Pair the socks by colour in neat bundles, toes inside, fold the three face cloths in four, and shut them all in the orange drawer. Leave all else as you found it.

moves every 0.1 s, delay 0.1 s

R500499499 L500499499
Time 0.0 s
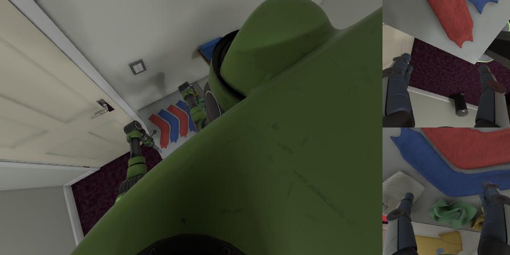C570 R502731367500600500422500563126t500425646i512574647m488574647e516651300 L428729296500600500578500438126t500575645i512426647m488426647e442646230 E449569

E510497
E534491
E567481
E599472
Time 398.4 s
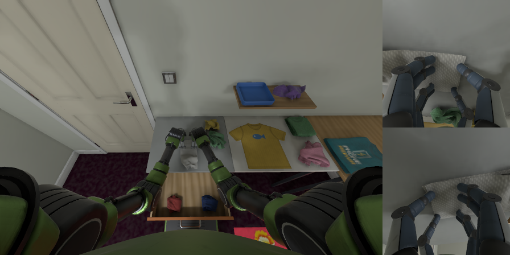C554 R503716369488599494501494400042t500470645i512529647m488529646e543650275 L484716369512599495498505600040t500529645i512472647m488472646e452652272 E500555

Rt500504500i500495500 L500503497i500505500m500505500
Rt500505500i500495500m500495500 Lt500495500i500505500m500505500
Ri500495500m500495500 Lt500495500i500505500m500504500
Rt500504500i500495500 Lt500495500i500505500m500504500
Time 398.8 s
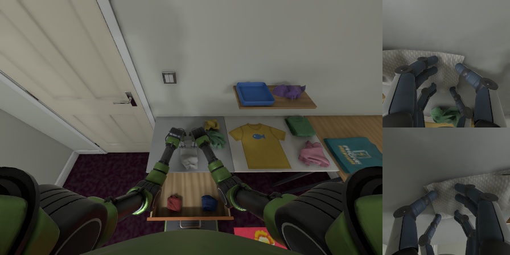C554 R503716369488599494501494400032t500474645i512523647m488523646e543650275 L484716369513599495498505600031t500525645i512477647m488477646e452652272 E500555

R500503498t500504500i500495500m500495500 Lt500495500i500505500m500504500
Ri500495500m500495500 Lt500495500i500505500m500504500
R500502498t500504501i500495500 Lt500496500i500505500m500504500
Ri500495500m500495500 Lt500496500i500505500m500504500
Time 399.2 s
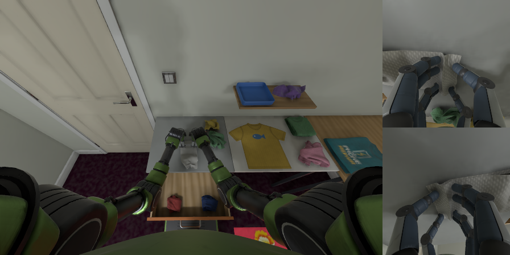C554 R503716369488599494501494400022t500478645i512517647m488517646e543650275 L484716369512599495498505600019t500519645i512483647m488482646e451652272 E500555

Rt500504501i500495500m500495500 Lt500496500i500505500m500504500
R500503498t500505500i500495500 Li500505500m500504500
Rt500505500i500495500m500495500 Lt500497501i500505500m500504500
Rt500505500i500495500m500495500 L500504499t500497501i500505500m500504500
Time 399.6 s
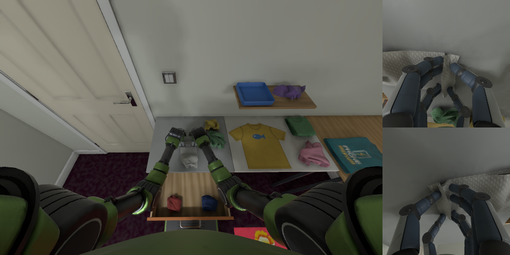C554 R503716369488599494501494400012t500483645i512512647m488513646e543650275 L484716369512599495498506600011t500515645i512488647m488486646e452652272 E500555

R501502498t500504500i500494500m500495500 L500503499t500496500i500505500m500505500
Rt500504500i500494500m500495500 Lt500495500i500505500
Rt500504500i500494499m500495500 Lt500495500i500506500m500505500
Rt500504500i500494499m500495500 Lt500495500i500501500m500505500
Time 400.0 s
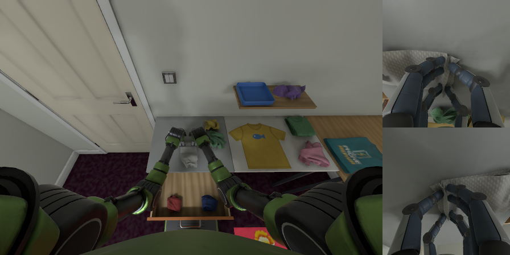C554 R503716369488599493501494400003t500487645i512508647m488507647e543650275 L484716369512599494498506600003t500512646i512491647m488490647e452651272 E500555

Rt500505500i500494499m500495500 Lt500495500m500505500
Rt500505500i500494500m500494500 Lt500497500m500506500
Rt500505498i500495498m500496498 Lt500500499m500506500
Rt500516493i500486494m500487494 Lm500507499
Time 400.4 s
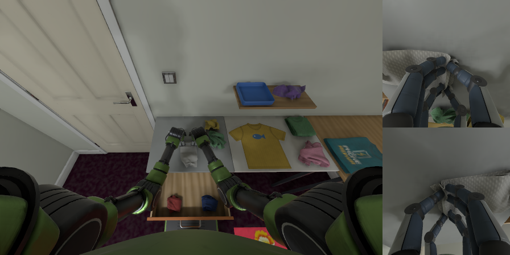C554 R503716369488599493501494400000t500489646i512507648m488505648e543650275 L484716369512599495498506600001t500510646i512491647m488493648e452651272 E500555

Rt500527485i500478488m500479488 L499503498t500492497i500506498m500507497
Rt500532480i500473485m500474485 L499503498t500480491i500514494m500515492
R501502499 Lt500470483i500522489m500522486
Rt500530481 Lt500470481i500522488m500525485
hold
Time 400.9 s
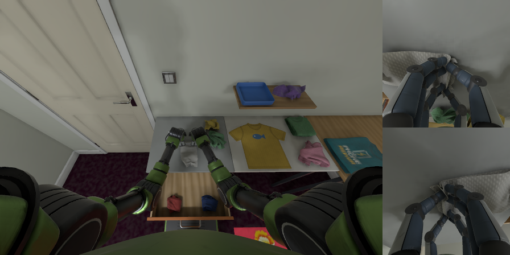C554 R503716369488599493501493400000t500491645i512505647m488504647e543650275 L484716369513599494498506600000t500507645i512494646m488495647e452651272 E500555

L499503498m500524486
hold
hold
R501503499
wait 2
L499504499
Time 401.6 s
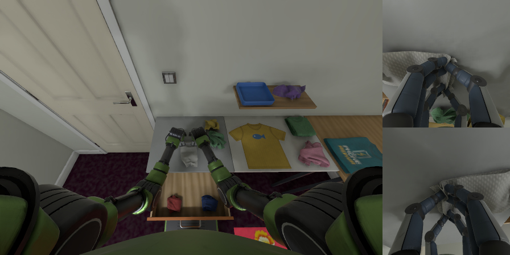C554 R503716369488599493501493400000t500491645i512505647m488504647e543650275 L484717369513599494498506600000t500507645i512494646m488495647e452651272 E500555

R501502499
hold
L499503498
hold
R501503499
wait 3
R501497498 L498497498
R501491498501500500500 L498491498
R501482497502500500500 L498482497501500500500
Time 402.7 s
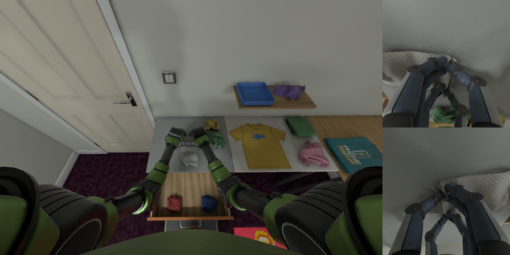C554 R503715368488599493501493400000t500491645i512505647m488503647e543650275 L484716368513599494498506600000t500507645i512494646m488495647e452652272 E500555

R502475496503500500500 L499474496502501500500
R502469494503500500500 L499468494503501501500
R502466492503500500500 L499465492
R502463491 L499464490502500501500
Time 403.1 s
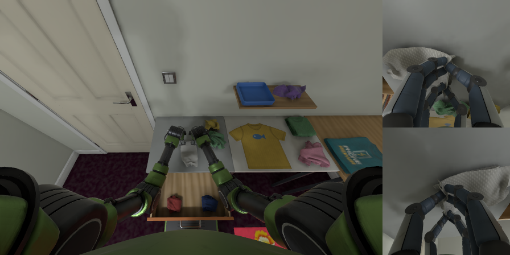C554 R503707367487599497501497400000t500491645i512505647m488503647e544651271 L484707367512599496499504600000t500507644i512494646m488495647e451652268 E500555

R502463489502500499500 L499463489502500500500
R501463489502500499500 L499463488502500500500
R501463487 L498464487
R502463485502500500500 L498464485502500501500
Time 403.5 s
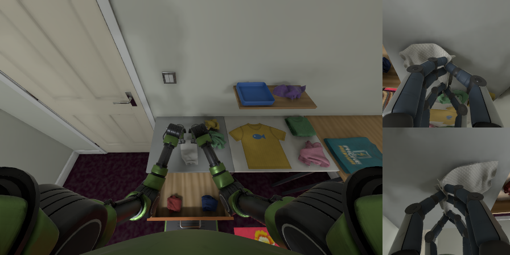C554 R503695364488599499502499400000t500491645i512505647m488503647e545652268 L484695363513599499499501600000t500507644i512494646m488495647e450653265 E500555

R502464483 L499465484
R502466481502500500500 L499466481502500501500
R502467479 L499467479
R502468477502500500500 L499467477502500500500
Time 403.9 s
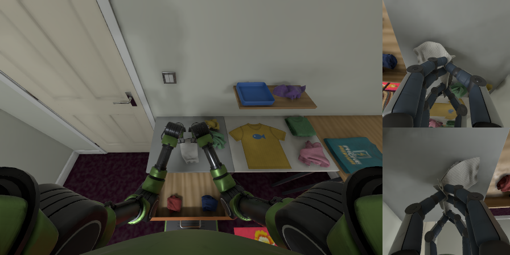C554 R503684358487599501502501400000t500491645i512505647m488503647e546653265 L484684358512599501499499600000t500507644i512494646m488495647e449654262 E500555

R502467476 L499468476
R502468476502500500500 L499469476502500500500
R502469476 L499469477
R502471478502501499500 L499470478502500501500
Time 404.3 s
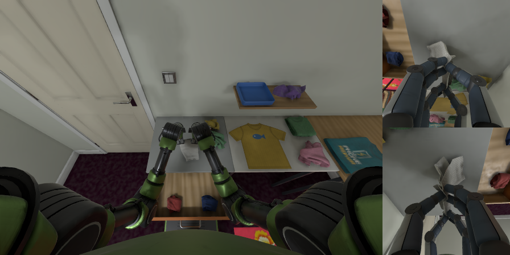C554 R503674351487599503502504400000t500491645i512505647m488503647e547654261 L484674351513599503499497600000t500507644i512494646m488495647e448654258 E500555

R501472480 L499473479
R501477482 L499477482
R502481486501500500500 L499482486501500500500
R502488490 L499488490
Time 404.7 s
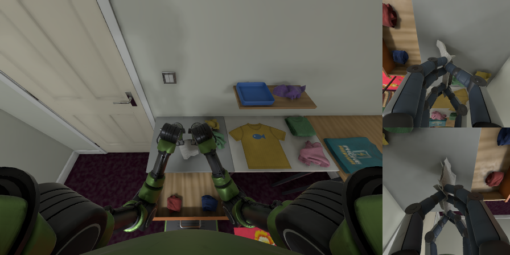C554 R503667346488599505501505400000t500491645i512505647m488503647e547654259 L484666346512599505499495600000t500507644i512494646m488495647e448655257 E500555

hold
hold
hold
hold
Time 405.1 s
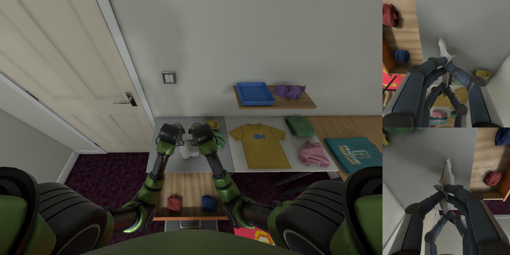C554 R504665345487599505501505400000t500491645i512505647m488503647e547654259 L484665345512599505499495600000t500507644i512494646m488495647e448655256 E500555

hold
hold
hold
hold
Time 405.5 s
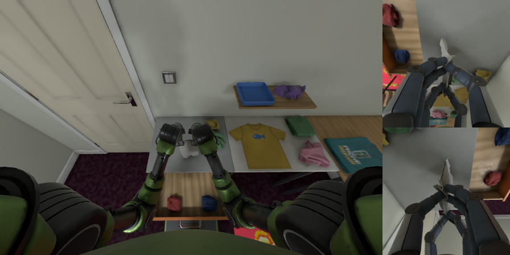C554 R504665344487599505501505400000t500491645i512505647m488503647e547654259 L484665344512599505499495600000t500507644i512494646m488495647e448655256 E500555

hold
hold
hold
hold
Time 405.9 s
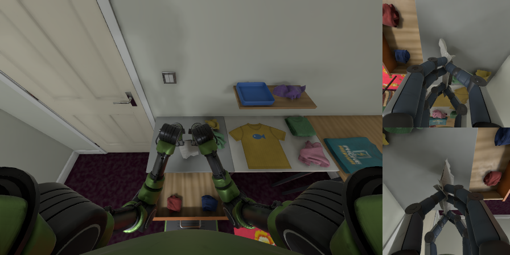C554 R504665344487599505501505400000t500491645i512505647m488503647e547654259 L484665344512599505499495600000t500507644i512494646m488495647e448655256 E500555

hold
hold
hold
hold
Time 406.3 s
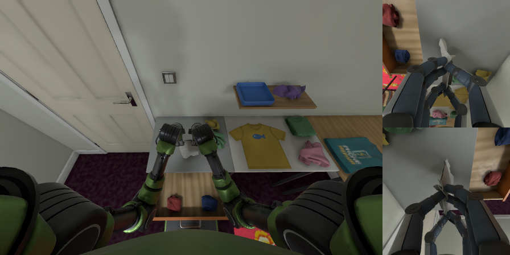C554 R504665344487599505501505400000t500491645i512505647m488503647e547654259 L484665344512599505499495600000t500507644i512494646m488495647e448655256 E500555

hold
hold
hold
hold
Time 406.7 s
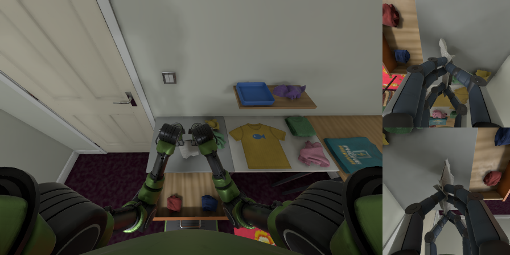C554 R504665344487599505501505400000t500491645i512505647m488503647e547654259 L484665344512599505499495600000t500507644i512494646m488495647e448655256 E500555

hold
hold
R502498495 L499499495
R502497490 L500498490
R503496482 L502497482
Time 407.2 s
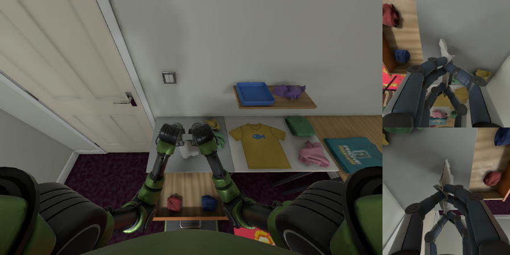C554 R504665344487599505501505400000t500491645i512505647m488503647e547654259 L484665344512599505499495600000t500507644i512494646m488495647e448655256 E500555

R504495475500500499500 L503496475
R505495470 L504495470
R506494467 L505495466t500472482
R506495466 L506496465500499500500
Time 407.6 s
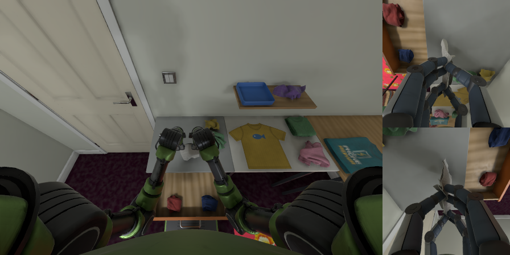C554 R505664335488599505501506400000t500491645i512505647m488503647e551655252 L486664335512599505499495600000t500507644i512494646m488495647e445655250 E500555

R506497466 L506498465
R506502466 L506502466
R507506466 L506506466
R507509466 L506510467
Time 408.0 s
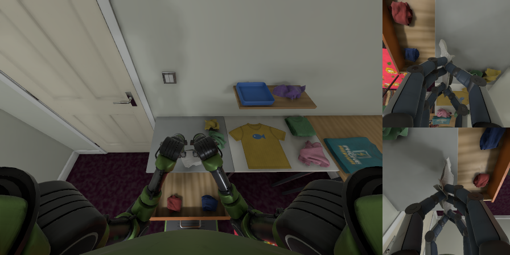C554 R506664326488599505501505400000t500491645i512505647m488503647e554655247 L488664326512599505498495600000t500507644i512494646m488496647e442655245 E500555

R507511467 L506512467
R506514470 L505514469
R506517473 L505517473
R504521480 L503521480
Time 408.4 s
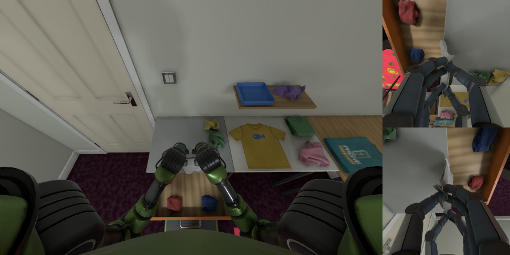C554 R508668315488599505501505400000t500491645i512505647m488503647e564654236 L490668315512599505498495600000t500507644i512494646m488496647e434654236 E500555

R503526487 L502526488
R502531494 L501531494
R501533498 L500533498
R501534500 L500534499
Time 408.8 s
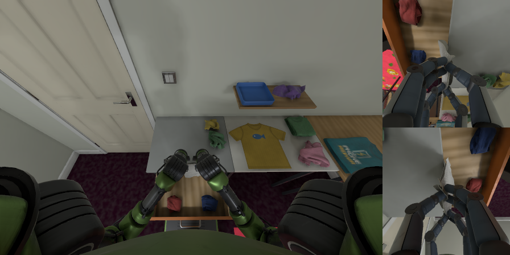C554 R509677312488599505501505400000t500491645i512505647m488503647e569653230 L490678312512599505498495600000t500507644i512494646m488496647e429653232 E500555

R501534499 L499534499
R501533496 L499534496
R501532492 L499532492
R501530487499500500500 L500530487499500500500
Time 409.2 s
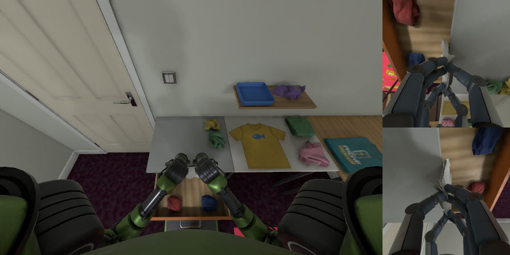C554 R509688311488599505501505400000t500491645i512505647m488503647e571651227 L490689311512599505498495600000t500507644i512494646m488496647e427652229 E500555

R501529482 L500529482
R501526478498500500500 L499527478
R501525476 L499526476499500500500
R501524474 L499524474498500500500
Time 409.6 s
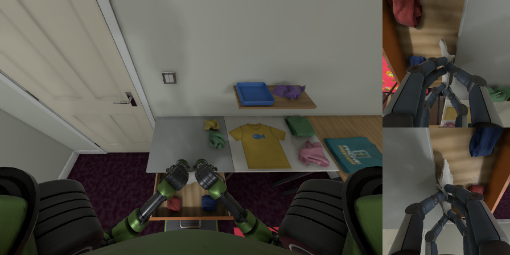C554 R509697305488599503501503400000t500491645i512505647m488503647e576650225 L490698305512599504498496600000t500507644i512494646m488496647e421650226 E500555

R501523473498500500500 L500523474
R501522473 L500523473498500500500
R501522472 L500522472498500500500
R501521472498500500500 L500522472
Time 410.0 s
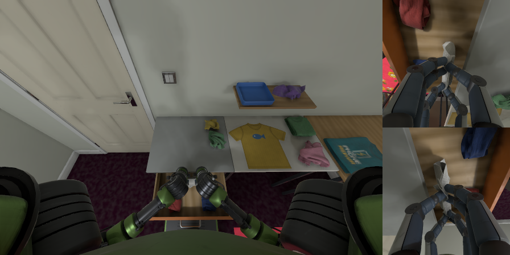C554 R509705297488599502501502400000t500491645i512505647m488503647e583648224 L491705297512599502498498600000t500507644i512494646m488496647e415648226 E500555

R501522472 L500522472498500500500
R501522472 L500522472
R501522473 L499522472
R502522473 L500522473
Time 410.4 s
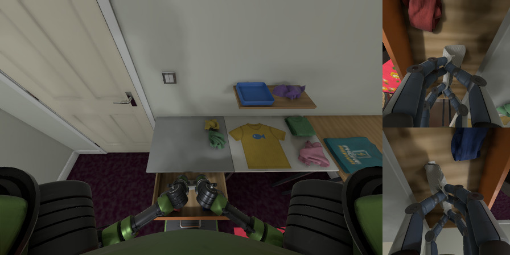C554 R510712288488599500501501400000t500491645i512505647m488503647e590646226 L491712288512599501498499600000t500507644i512494646m488496647e409647229 E500555

R501522473 L499523473
R501523473 L500523473
R501523473 L499523473
R501522474 L500522474
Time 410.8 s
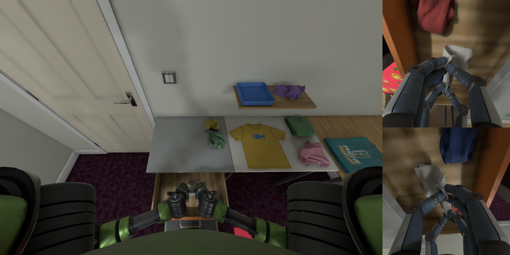C554 R510719279488599500501501400000t500491645i512505647m488503647e595645232 L491720279512599501498500600000t500507644i512494646m488496647e405646234 E500555

R501520476 L500521476
R501516480 L499517480
R501513485 L499513485
L499508490
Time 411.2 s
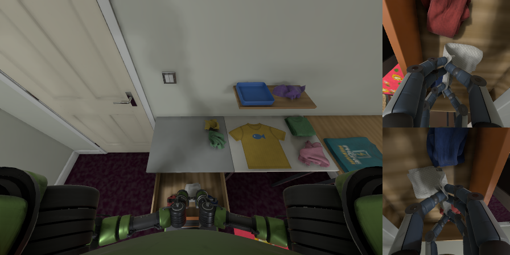C554 R510725273488599501501501400000t500491645i512505647m488503647e597644239 L491725273513599501499499600000t500507644i512494646m488496647e403646241 E500555

R501504495
hold
hold
hold
hold
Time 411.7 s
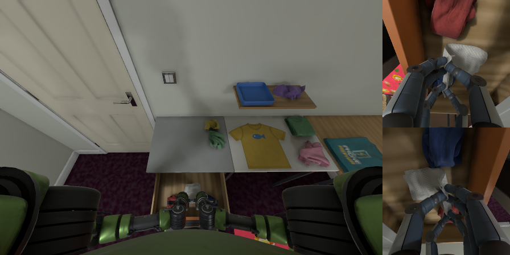C554 R510726272488599500501500400000t500491645i512505647m488503647e597644240 L491727271513599501499500600000t500507644i512494646m488496647e403646242 E500555

hold
R500501502 L499501503
R499502506 L500503506
R499504511499501500500 L500505511499500501500
R498507515 L500507515
R498509517 L501509518
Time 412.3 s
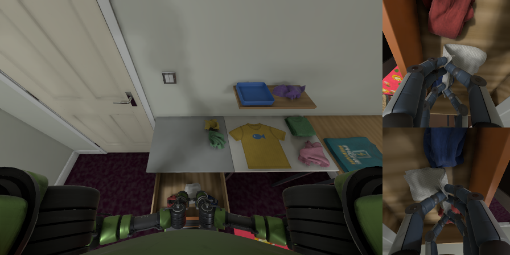C554 R510727273488599500501500400000t500491645i512505647m488503647e596645238 L491727273512599500499500600000t500507644i512494646m488496647e404646240 E500555

R498511518 L501511519
R498513519 L500513519
R499514519 L500514519
R499515518 L500515518
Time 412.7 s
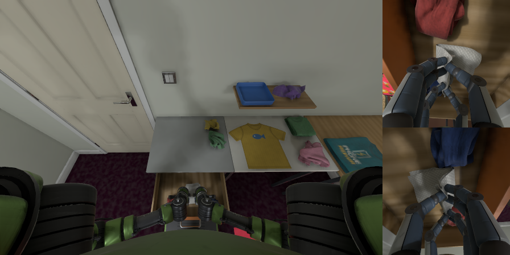C554 R509731280488599499501499400000t500491645i512505647m488503647e590647232 L491732280512599499499501600000t500507644i512494646m488496647e409648234 E500555

R500516517500500500500 L500516517
R500518516499500500500 L500517516500500500500
R500518515 L500518515499500500500
R500518513498500500500 L500518513498500500500
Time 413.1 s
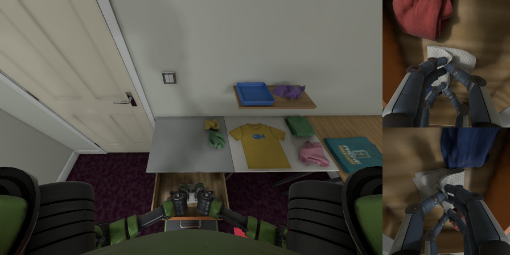C554 R509736285488599499501499400000t500491645i512505647m488503647e586648230 L491736285512599499499501600000t500507644i512494646m488496647e413649233 E500555

R500517512498500500500 L499517511498500500500
R500515509 L500514509498500500500
R500511507499500500500 L499511507
R500507504 L500507504
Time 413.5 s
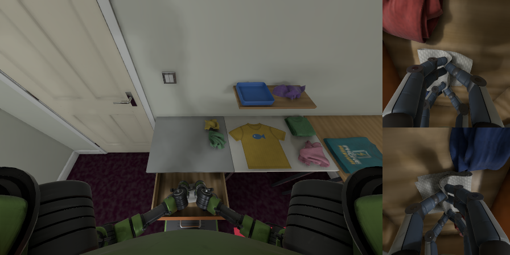C554 R509742289488599496501496400000t500491645i512505647m488503647e580650230 L491742289511599497499504600000t500507644i512494646m488496647e419650232 E500555

hold
hold
hold
hold
